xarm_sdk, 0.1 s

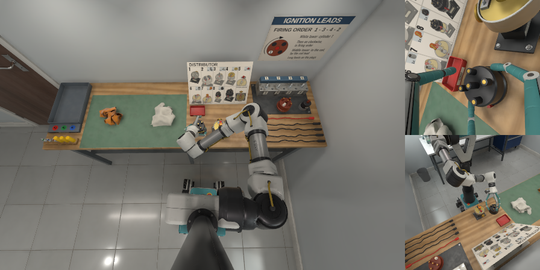R 532 58 854, 69 -18 -70, -68 16 -71, 90, tips 0 -47 199, 49 23 200, -48 24 200. Base. Camera 40 0 1923, 36 2 -93, 6 -100 0
arm.set_servo_cartesian([532.4, 57.9, 853.6, -134.6, -0.4, -103.9])
arm.set_gripper_position(437)
arm.move_thumb(0.0, -46.6, 199.3)
arm.move_index(48.6, 22.5, 199.6)
arm.move_middle(-48.0, 24.2, 199.7)
base.move(0.0, 0.0, 0.0)

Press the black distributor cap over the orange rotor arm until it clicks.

arm.set_servo_cartesian([532.2, 57.9, 854.6, -134.6, -0.4, -103.9])
arm.set_gripper_position(391)
arm.move_thumb(0.0, -50.9, 199.5)
arm.move_index(42.6, 30.5, 198.6)
arm.move_middle(-41.9, 30.2, 198.8)
base.move(0.0, -0.1, 0.0)
